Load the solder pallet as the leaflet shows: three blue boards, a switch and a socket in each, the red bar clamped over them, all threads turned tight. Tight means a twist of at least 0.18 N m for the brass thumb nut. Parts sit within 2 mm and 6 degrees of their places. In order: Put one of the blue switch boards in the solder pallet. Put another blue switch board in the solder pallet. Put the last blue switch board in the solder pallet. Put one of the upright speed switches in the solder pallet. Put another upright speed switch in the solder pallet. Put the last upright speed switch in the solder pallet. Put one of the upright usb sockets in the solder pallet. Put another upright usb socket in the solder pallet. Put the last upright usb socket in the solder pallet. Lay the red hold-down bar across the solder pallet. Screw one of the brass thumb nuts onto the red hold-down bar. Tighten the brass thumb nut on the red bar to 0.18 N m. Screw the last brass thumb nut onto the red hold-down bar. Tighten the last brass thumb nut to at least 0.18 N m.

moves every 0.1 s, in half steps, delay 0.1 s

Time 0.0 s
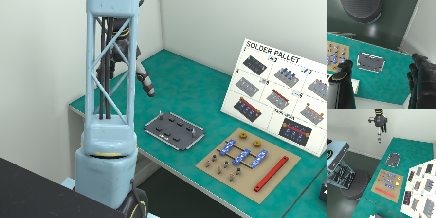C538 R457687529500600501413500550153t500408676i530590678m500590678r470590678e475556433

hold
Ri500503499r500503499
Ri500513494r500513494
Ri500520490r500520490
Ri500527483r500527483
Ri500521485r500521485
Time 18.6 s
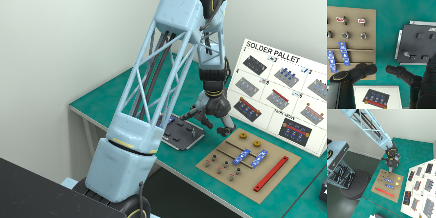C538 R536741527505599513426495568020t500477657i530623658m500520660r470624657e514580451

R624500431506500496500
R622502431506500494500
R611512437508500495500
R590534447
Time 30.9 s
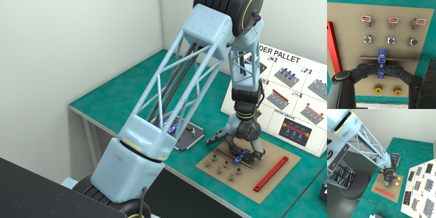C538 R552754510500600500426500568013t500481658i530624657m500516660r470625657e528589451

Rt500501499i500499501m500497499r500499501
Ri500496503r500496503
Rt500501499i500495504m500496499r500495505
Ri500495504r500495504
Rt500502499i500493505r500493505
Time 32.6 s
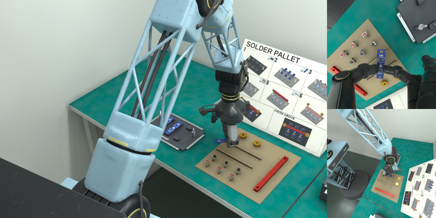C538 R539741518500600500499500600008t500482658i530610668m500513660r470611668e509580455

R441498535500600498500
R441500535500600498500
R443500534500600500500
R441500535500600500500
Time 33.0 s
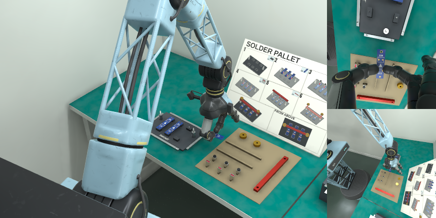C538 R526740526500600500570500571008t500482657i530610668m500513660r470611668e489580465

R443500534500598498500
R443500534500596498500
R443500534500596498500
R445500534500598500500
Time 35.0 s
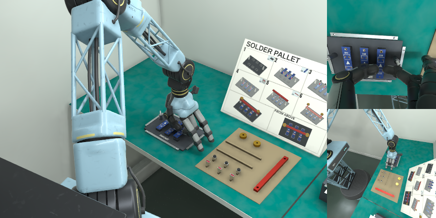C538 R500751541501600501574500433008t500482657i530610668m500513660r470611668e454593481

R500510500
R500508500
R500504500
hold
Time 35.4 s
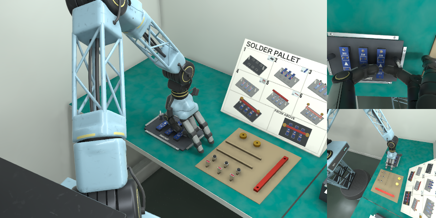C538 R500752541501600501574500433008t500482657i530610668m500513660r470611668e454594482

hold
Ri500501500m500498499r500501499
Rt500499500i500506496m500502499r500506496
Rt500496500i500511491m500507500r500511491
Rt500494501i500512490m500508501r500512490
Rt500494501m500507501r500505496
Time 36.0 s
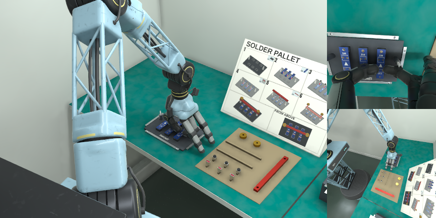C538 R500752541501600501574500433011t500481657i530616664m500515659r470618663e454594482

Rt500497500r500505496
Rr500505496
hold
hold
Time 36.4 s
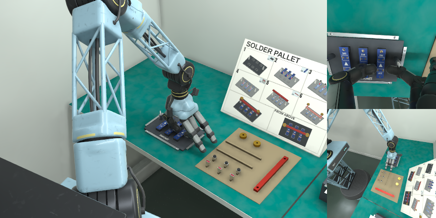C538 R500752541501600501574500433022t500476658i530624657m500522660r470623659e454594482

hold
R500488500500502500500t500504500m500496499
R502472496500504500500t500506500m500495499
R513452483500518498500m500495500
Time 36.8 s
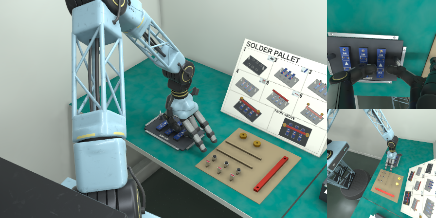C538 R500751541501600501573500432019t500478658i530624657m500520660r470625657e454594482

R531442466498538498500t500501500m500498499
R555456438496568498500t500505497i500496503m500489495r500496503e479480480
R577478416494594500500t500501500i500501500m500499500r500500499e488494495
R588496399494610500500t500502499i500499501m500495499r500499501
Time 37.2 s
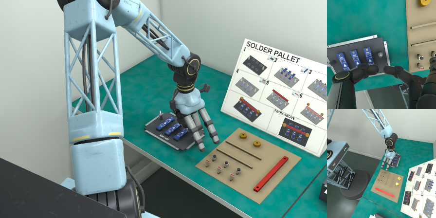C538 R510742530502600498538498408006t500483656i530623658m500512657r470622659e451589477

R592498397494616500500t500499502i500502499m500504503r500503498
R593500395492616499500
R590502399494612502500
R577514414494594502500
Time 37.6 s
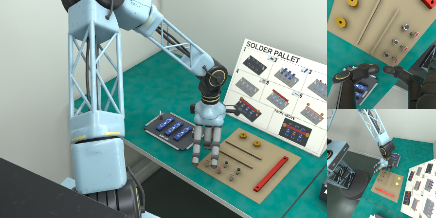C538 R526741512499600495469495405009t500482658i530625657m500515660r470625657e453590479

R559526434496570502500
R533532462496540502500
R513530485498516500500
R502516496
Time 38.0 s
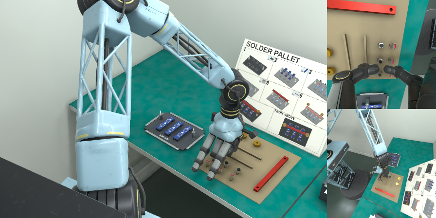C538 R536747500494600494432492427010t500482658i530625657m500515660r470625657e461595483

R500506500
R500500500
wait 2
R500502500
R500506500
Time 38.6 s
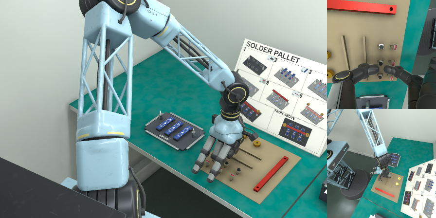C538 R536748500495600494432492427010t500482658i530625657m500515660r470625657e462597484

R500512500500498500500
R500512500
R502512500
R502512500
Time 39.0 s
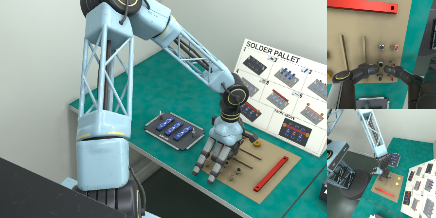C538 R536750500495600494433492427010t500482658i530625657m500515660r470625657e462598485

R500512500
hold
hold
R500500498
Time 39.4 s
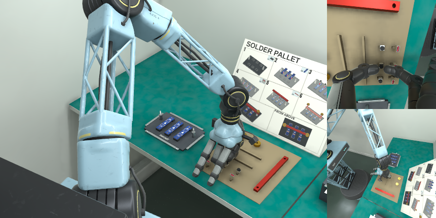C538 R536752500495600494433492427010t500482658i530625657m500515660r470625657e463599486

hold
hold
Rt500504500m500497500
Rt500506500m500495500
Rm500495500
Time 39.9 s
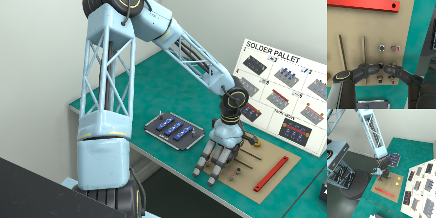C538 R536752500495600494433492427007t500484658i530625657m500514660r470625657e463599486

Rt500505500m500495500
Rt500500499m500498499
Rt500502498i500497502m500495497r500497503
R500502500t500502497i500493506m500495496r500493506
Rt500503498i500493506m500494497r500491507
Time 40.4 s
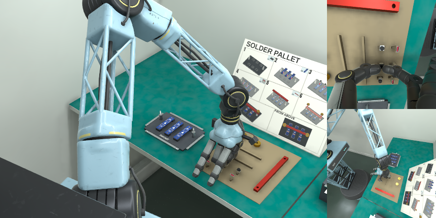C538 R536752500495600494433492427003t500486659i530624658m500512661r470624657e463599486

Ri500492506r500492506
Ri500492506r500492506
Ri500493505r500492505
Ri500493505r500492505
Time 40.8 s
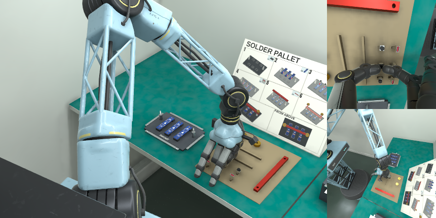C538 R536752500495600494433492427003t500486658i530613666m500512660r470613666e463599486

R500498500
R500494502i500496502r500495503
R495484508500490500500
R487472517500476500500
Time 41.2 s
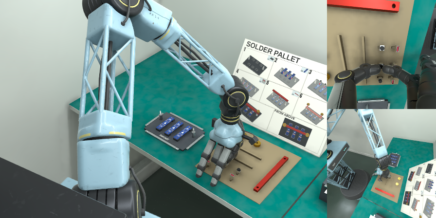C538 R536752500495600494433492427003t500486658i530607670m500512661r470606670e463599486

R469450538500446500500i500497502r500498501e466466475
R453432557500416500500e455454462
R440440574500394500500e459454463
R436464577500386502500e472466470
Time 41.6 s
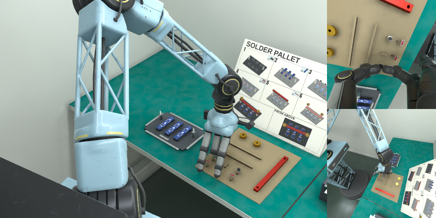C538 R529741509498600493470492405003t500486658i530604672m500512661r470603672e455590479

R436488579500384502500e483478483
R435496581502382502500e491486485
R434500579502382502500e499486490
R436500579502384502500
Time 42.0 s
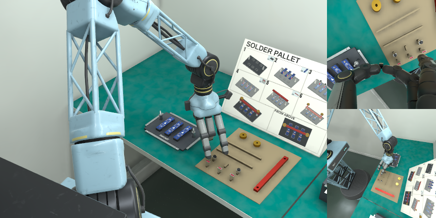C538 R517738525503600494549493413003t500486658i530603673m500512661r470603672e453587476

R436500579502384502500
R436500577502384502500
R436500577502384502500
R438500579502384502500
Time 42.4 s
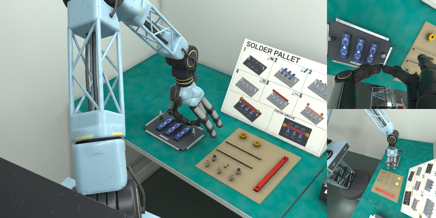C538 R505738538506600497594493467003t500486658i530603673m500512661r470603672e455586475

R438502577502384504500
R438506575500388504500
R447524564500404502500
R460546549500428502500
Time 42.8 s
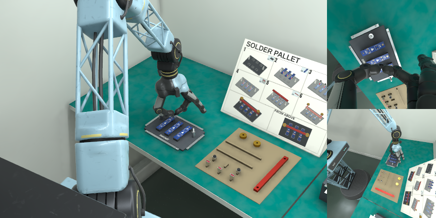C538 R492738554505600502589495545003t500486658i530603673m500512661r470603672e460587477

R478550526502458502500
R491540509502482502500
R500520500
hold
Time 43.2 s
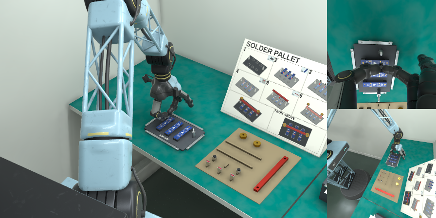C538 R487746561504600504567495574003t500486658i530603673m500512661r470603672e464593482

hold
R500498498
hold
R500500498
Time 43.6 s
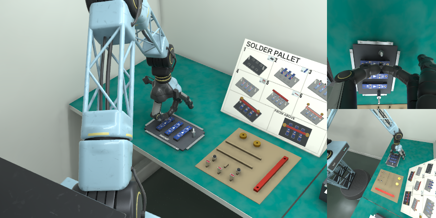C538 R487747561503600504568495574003t500486658i530603673m500512661r470603672e465594482

R502502496500502500500
R504504494
R504506496
R502506498
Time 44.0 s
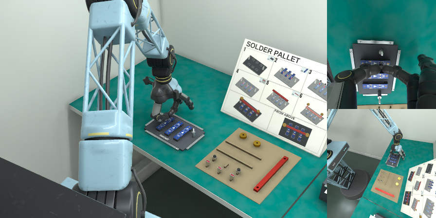C538 R487748560503600504568495573003t500486658i530603673m500512661r470603672e465594482

R500508498
R500508498
hold
R500500500
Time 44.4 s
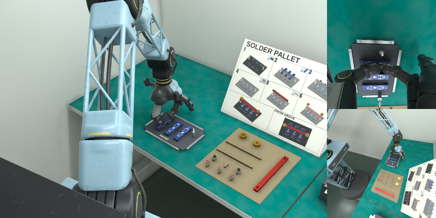C538 R487749560503600504568495573003t500486658i530603673m500512660r470603672e465595483

hold
hold
Rt500502499m500497498
Rt500501500m500499500
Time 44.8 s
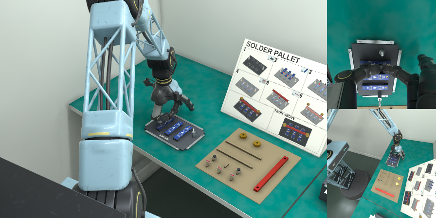C538 R487749560503600504568495573003t500486658i530603673m500512661r470603672e465595483

Rt500499500m500501500
hold
Rt500498500m500502500
Rt500497500i500509494m500504500r500509495
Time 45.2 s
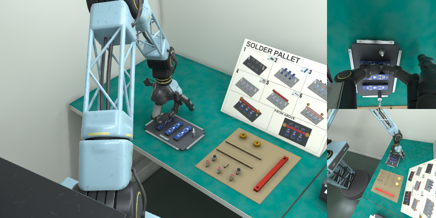C538 R487749560503600504568495573004t500485659i530603673m500512661r470603672e465595483

Ri500515490r500515491
Rt500498499i500515489r500516489
Ri500512491r500511491
Ri500508494
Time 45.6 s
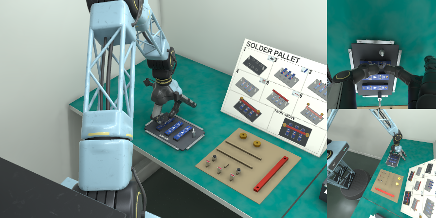C538 R487749560503600504568495573010t500482658i530617663m500516661r470618663e465595483

Ri500505496m500500499r500505496
Ri500502498
hold
Ri500503497r500505496
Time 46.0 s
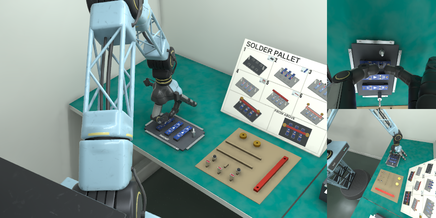C538 R487749560503600504568495573011t500482658i530622659m500516660r470621660e465595483

hold
R500498500
R500490500
R502478498500498500500
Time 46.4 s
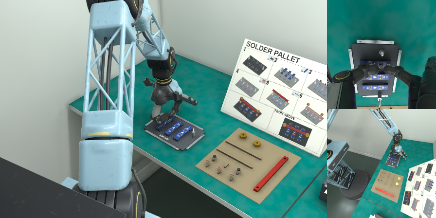C538 R487749560503600504568495573011t500482658i530622659m500516660r470624657e465595483

R511464487500484500500
R522458474500468500500
R538470455500444500500
R551486442500422502500
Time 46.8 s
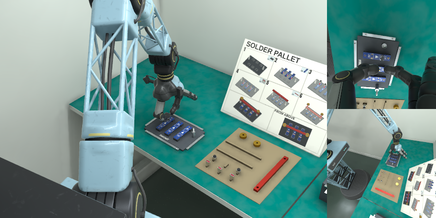C538 R490742557503600505557494582011t500482658i530622659m500516660r470625657e467590479

R559498432500412502500
R560500430500410502500
R556498430500412500500
R555500432500412502500
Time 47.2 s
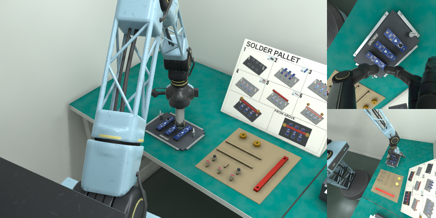C538 R501742544500600506499494600011t500482658i530622659m500516660r470625657e485583470

R557500434500414502500
R557500434500416502500
R555500436500416502500
R555500436500416502500
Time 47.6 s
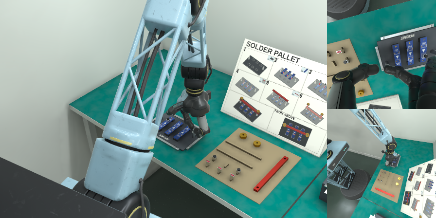C538 R514742529496600505437494577011t500482658i530622659m500516660r470625657e507580457

R557500436500414502500
R555500434500414502500
R555500432500412502500
R558500430500410502500e573508436
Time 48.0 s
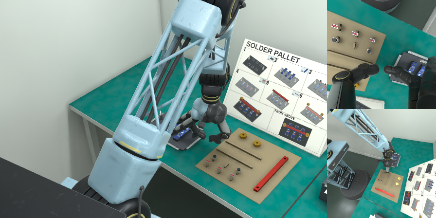C538 R525741516494600502404494527011t500482658i530622659m500516660r470625657e524581445

R560500428500408502500e569510433
R562500431500406502500e568512431
R562500431500406502500e564514431
R557504432500410502500
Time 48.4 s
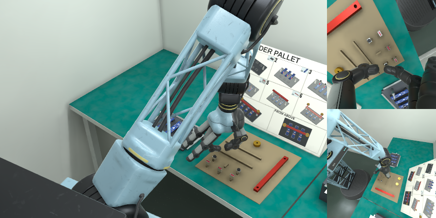C538 R536741503493600498405493471011t500482658i530622659m500516660r470625657e534582434

R549518440500422502500
R538530455500440502500
R522534476498466500500
R507526491498486500500
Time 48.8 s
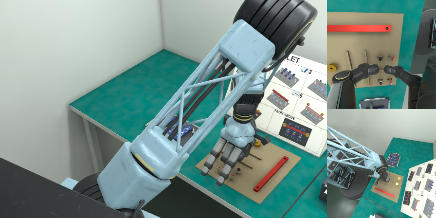C538 R545745492494600495431492428011t500482658i530622659m500516660r470625657e545586423

R498514500
hold
hold
R500500500
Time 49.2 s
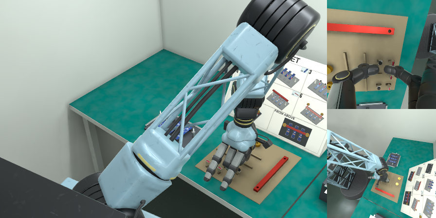C538 R545748492494600494433491426011t500482658i530622659m500516660r470625657e547589424

hold
R502502498
R504504498
R504508498
R504512500
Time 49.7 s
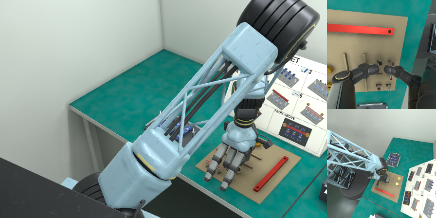C538 R546749492494600494433491427011t500482658i530622659m500516660r470625657e547589424

R500512500500500498500
R500512500
R500510500
hold
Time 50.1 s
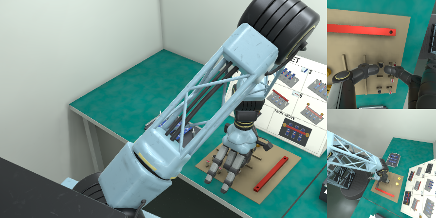C538 R546751492495600494433492426011t500482658i530622659m500516660r470625657e548590426

R500502500
hold
hold
Ri500503498
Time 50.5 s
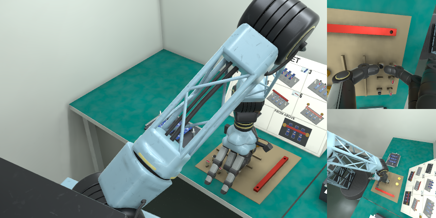C538 R546752492495600494433492427011t500482658i530622659m500516660r470625657e548591426

Rt500504500m500496500
Rt500505500
Rm500495500
Rt500504500m500495500
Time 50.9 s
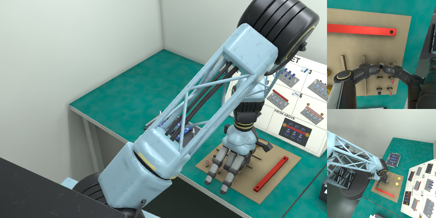C538 R546752492495600494433492427004t500485658i530624657m500513660r470625657e548591426

Rt500499500m500499500
Rt500501499i500497503m500497498r500497503
Rt500501498i500493506m500496497r500493506
Rt500503498i500493506m500495497r500493506
Ri500492506r500492506
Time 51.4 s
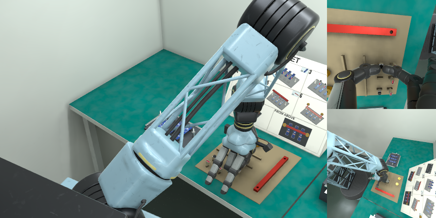C538 R546752492495600494433492427003t500485658i530620661m500512660r470620661e548591426

Ri500492506m500496498r500492506
Ri500492506r500492505
Ri500492505r500493505
Ri500494504r500494504
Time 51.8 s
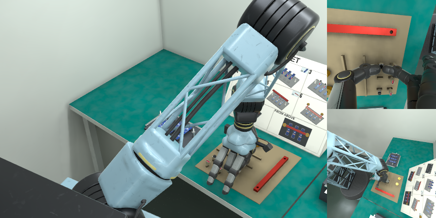C538 R546752492495600494433492427003t500485658i530611668m500512660r470611668e548591426

Ri500495503r500494503
R500496500i500495502r500497502
R498490504i500497501r500497501
R491480511
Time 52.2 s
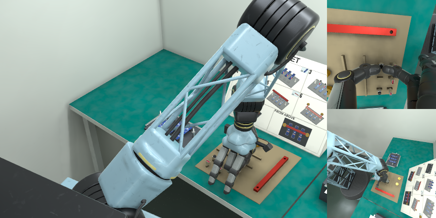C538 R546751492495600494433492427003t500485658i530603672m500512660r470605671e547590426

R478466528i500500501r500498501
R453444559502500500500
R431434587
R418450604500500498500
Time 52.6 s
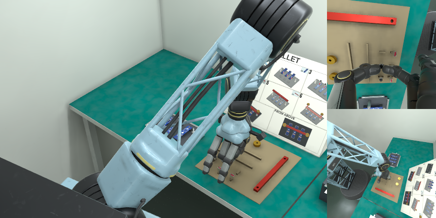C538 R538741502495600495433493427003t500485658i530604673m500512660r470603672e542586429

R413474608500500498500i500501499
R413494610
R413498610
R413500610502500498500i500499500
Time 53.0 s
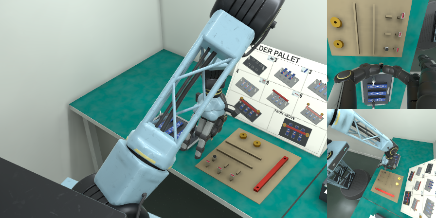C538 R523738521496600495432493427003t500485658i530604672m500512660r470603672e536587440

R415502606
R424502594
R440510574
R464530543
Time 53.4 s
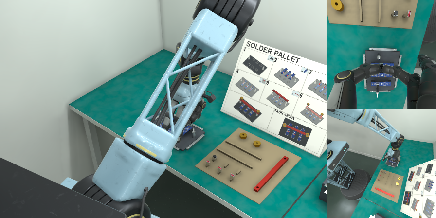C538 R506738541497600495432494427003t500485658i530603672m500512660r470603672e528594457

R485546517
R500546502
R500532500
R500516500
